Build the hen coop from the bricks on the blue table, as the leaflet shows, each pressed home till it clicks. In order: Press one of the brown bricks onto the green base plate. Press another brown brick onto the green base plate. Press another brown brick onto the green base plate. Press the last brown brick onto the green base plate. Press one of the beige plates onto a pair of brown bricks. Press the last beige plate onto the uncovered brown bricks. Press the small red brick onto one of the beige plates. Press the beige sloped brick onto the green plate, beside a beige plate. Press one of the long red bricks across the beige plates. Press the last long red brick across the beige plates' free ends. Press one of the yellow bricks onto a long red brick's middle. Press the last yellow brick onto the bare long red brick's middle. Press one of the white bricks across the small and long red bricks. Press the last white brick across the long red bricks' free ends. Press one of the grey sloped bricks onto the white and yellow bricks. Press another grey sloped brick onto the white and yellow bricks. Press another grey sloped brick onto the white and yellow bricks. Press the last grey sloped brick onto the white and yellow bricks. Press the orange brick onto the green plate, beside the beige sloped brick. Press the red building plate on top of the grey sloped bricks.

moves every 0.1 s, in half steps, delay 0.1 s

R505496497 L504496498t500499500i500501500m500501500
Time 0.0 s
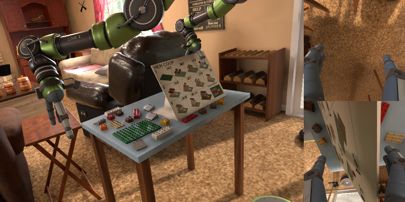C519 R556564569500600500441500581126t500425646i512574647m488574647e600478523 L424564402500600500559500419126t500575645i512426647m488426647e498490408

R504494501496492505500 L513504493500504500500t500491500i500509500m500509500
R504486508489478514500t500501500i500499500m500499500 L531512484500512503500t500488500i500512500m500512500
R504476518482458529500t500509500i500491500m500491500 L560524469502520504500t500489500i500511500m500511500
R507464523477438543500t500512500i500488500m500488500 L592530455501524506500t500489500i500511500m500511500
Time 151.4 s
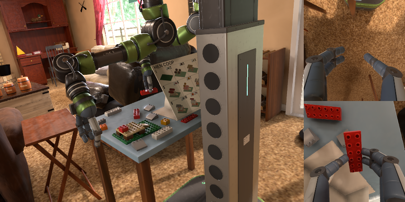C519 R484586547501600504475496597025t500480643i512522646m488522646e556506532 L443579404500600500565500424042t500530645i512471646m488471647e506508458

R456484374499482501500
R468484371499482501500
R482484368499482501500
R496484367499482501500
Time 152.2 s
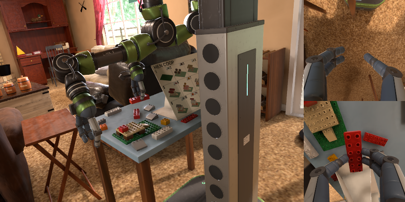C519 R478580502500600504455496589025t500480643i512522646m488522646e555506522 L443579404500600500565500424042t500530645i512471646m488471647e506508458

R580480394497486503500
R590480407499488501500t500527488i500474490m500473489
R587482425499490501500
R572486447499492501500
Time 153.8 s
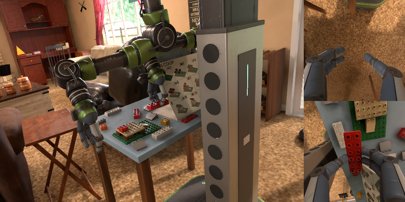C519 R498583478498600503445496584025t500479644i512521646m488521646e569516521 L443587404500600500565500424042t500530645i512471646m488471647e506515458

R503554500e500552500 L500554500e499552499
R503548500e500552500 L501548501e499552499
R503550500e500552500 L501548501e500552500
R501544501e500552500 L503544500e500552500
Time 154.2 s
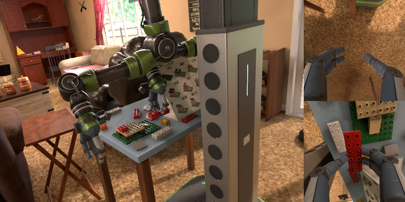C519 R498593478498600503445496584025t500479644i512521646m488521646e569525521 L443596404500600500566500424042t500530645i512471646m488471647e506525458

R501534501e500548500 L503534500e501548501
L503516500
hold
hold
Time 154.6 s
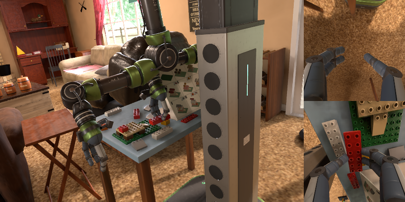C519 R498598478498600503445496584025t500479644i512521646m488521646e570531521 L443602404500600500565500424042t500530645i512471646m488471647e506531458

hold
hold
R484482502499498499500
R463464507496498499500
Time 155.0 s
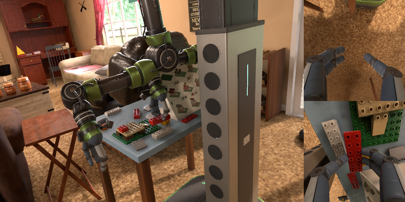C519 R498598478499600503445496584025t500479644i512521646m488521646e569531521 L443602404500600500565500424042t500530645i512471646m488471647e506530458

R430450508496496499500
R404452511499496499500
R384460509500494500500
R379472509501494501500
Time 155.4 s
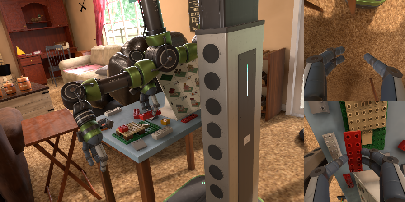C519 R483590480499600502443498582025t500479644i512521646m488521646e556529518 L443602404500600500565500424042t500530645i512471646m488471647e506530458

R380488508503494503500
R388504508503494503500
R410522506503494503500
R434536503
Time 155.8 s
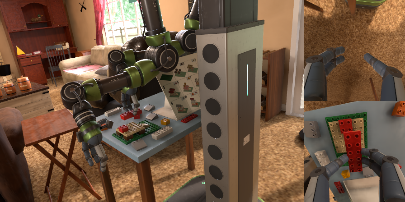C519 R463590481499600503440497580025t500479644i512521646m488521646e536521514 L443602404500600500565500424042t500530645i512471646m488471647e506530458

R463544501
R484544502501498501500
R499530501
hold
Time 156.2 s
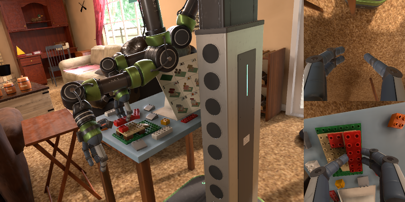C519 R458597482499600504439496579025t500479644i512521646m488521646e529517513 L443602404500600500565500424042t500530645i512471646m488471647e507530458

hold
R503500500
hold
Rt500527488i500474489m500474488
R507500496500502503500
R510502493
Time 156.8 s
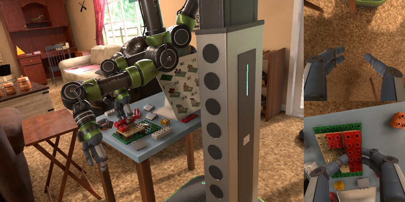C519 R458598482498600504439496579025t500479644i512521646m488521646e529517513 L443602404500600500565500424042t500530645i512471646m488471647e506530458

R510504493
R507508496
R503508497
R501508499
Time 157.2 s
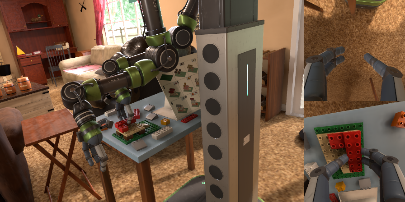C519 R459599481497600504440495580025t500479644i512521646m488521646e530518513 L443602404500600500565500424042t500530645i512471646m488471647e506530458

R500504500
R500502503
R500500500
R501500499
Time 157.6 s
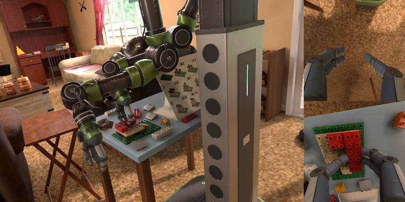C519 R459600481497600504439495579025t500479644i512521646m488521646e530518512 L443602404500600500565500424042t500530645i512471646m488471647e506530458

R503500497
R506500497
R507500498
R507500501
R504502504
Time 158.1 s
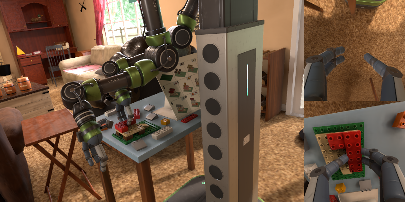C519 R459600480497600504440495580025t500479644i512521646m488521646e530518512 L443602404500600500565500424042t500530645i512471646m488471647e506530458

hold
hold
R503506500
R504510501
R504512501
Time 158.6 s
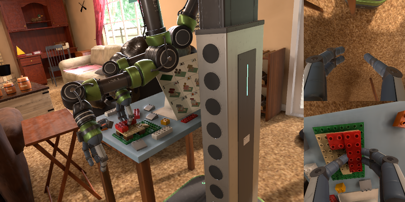C519 R459600481497600504440495580025t500479644i512521646m488521646e530518513 L443602404500600500565500424042t500530645i512471646m488471647e506530458

R506512503
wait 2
R503506500500500500500t500522492i500478491m500478491
R501502499t500515496i500485495m500485495
R501500499t500505499i500495499m500495499
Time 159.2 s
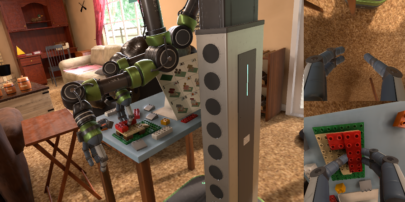C519 R459600481497600503440495580025t500479644i512521646m488521646e530518513 L443602404500600500565500424042t500530645i512471646m488471647e506530458

Rt500500499i500501500m500501500
Rt500499500i500502500m500502500
Rt500498500i500502500m500502500
Rt500499500
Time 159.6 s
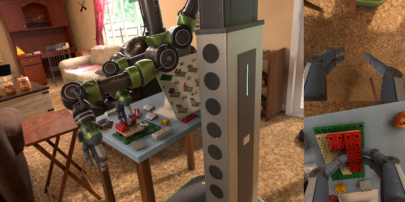C519 R459600480497600503440495580030t500476644i512524646m488524646e530518513 L443602404500600500565500424042t500530645i512471646m488471647e506530458

R503496500
R503478500
R503460500
R499462499499500499500
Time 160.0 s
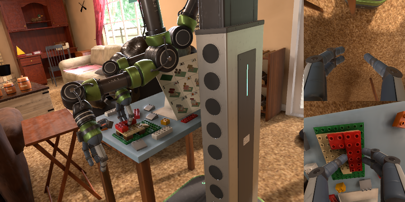C519 R459597480497600503439495579031t500476644i512524646m488524646e531519513 L443602404500600500565500424042t500530645i512471646m488471647e506530458

R497476497497500497500t500499500i500501500m500501500
R493492496496502496500t500498501i500502500m500502500
R496498496494500495500t500497501
R497500497
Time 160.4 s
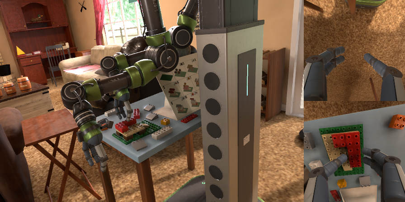C519 R458595480499600501440498580034t500474645i512526646m488526646e529518513 L443602404500600500565500424042t500530645i512471646m488471647e506530458

hold
hold
Rt500503500i500497500m500497500
Rt500504500i500496500m500496500
hold
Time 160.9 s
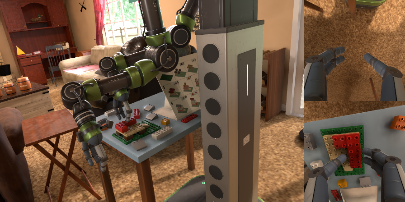C519 R458595480500600500439500580033t500474645i512525646m488525646e529517513 L443602404500600500565500424042t500530645i512471646m488471647e506530458

Rt500504500i500496500m500496500
Rt500504500i500496500m500496500
Rt500504500i500496500m500496500
Rt500504500i500496500m500496500
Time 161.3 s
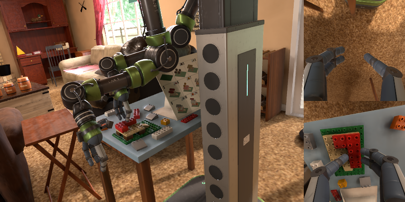C519 R458595480500600500439500580024t500479645i512520646m488520646e529517513 L443602404500600500565500424042t500530645i512471646m488471647e506530458

Rt500504500i500496500m500496500
Rt500504500i500496500m500496500
Rt500504500i500496500m500496500
Rt500504500i500496500m500496500
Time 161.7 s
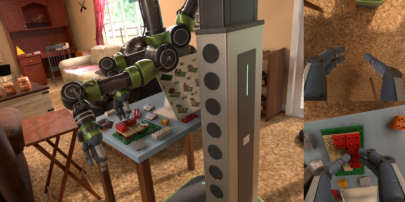C519 R458595480500600500439500580014t500484645i512516646m488516646e529517513 L443602404500600500565500424042t500530645i512471646m488471647e506530458

Rt500504500i500496500m500496500
Rt500504500i500496500m500496500
Rt500504500i500496500m500496500
Rt500504500i500496500m500496500
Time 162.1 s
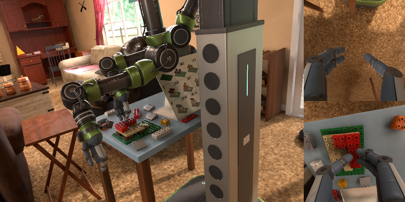C519 R458595480500600500439500580005t500489645i512511646m488511646e529517513 L443602404500600500565500424042t500530645i512471646m488471647e506530458

Rt500504500i500496500m500496500
Rt500504500i500496500m500496500
Ri500496500m500496500
Rt500507497i500495498m500495498
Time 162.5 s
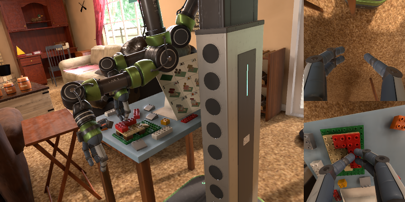C519 R458595480500600500439500580000t500494645i512507646m488507646e529517513 L443602404500600500565500424042t500530645i512471646m488471647e506530458

R503506500t500517490i500486493m500486493
R503514500t500526482i500479488m500479488
R506526503t500527481i500478487m500478487
R509532503t500524483
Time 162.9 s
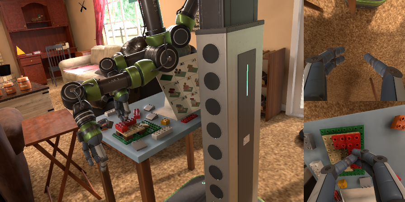C519 R458596480500600500439500580000t500501641i512501644m488501644e528517513 L443602404500600500565500424042t500530645i512471646m488471647e506530458

R514538505t500521485i500481489m500481489
R520546505t500520486i500483491m500483491
R523548505
hold
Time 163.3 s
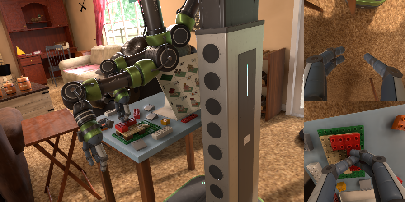C519 R458598480498600500439499580000t500502640i512499642m488499642e528516513 L443602404499600500565500424042t500530645i512471646m488471647e506530458

hold
hold
R511516502
R503494500
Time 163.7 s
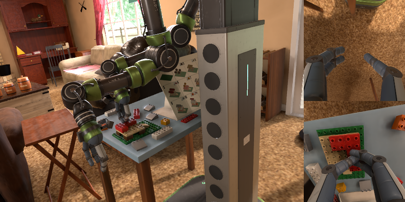C519 R458598480498600500439499580000t500502640i512499642m488499642e528517513 L443602404499600500565500424042t500530645i512471646m488471647e506530458

R501484499
R501474499
R506460500500502500500i500483490m500483490
R520452502499504501500i500484490m500484490
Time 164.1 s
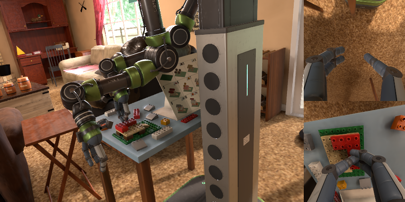C519 R458595480500600500440500580000t500502640i512499643m488499643e529517513 L443602404500600500565500424042t500530645i512471646m488471647e507531458

R553448505t500508494i500494496m500494496
R587452510501504501500t500486503i500514502m500514502
R621466515501504501500t500469505i500526503m500526503
R641480517i500523503m500523503
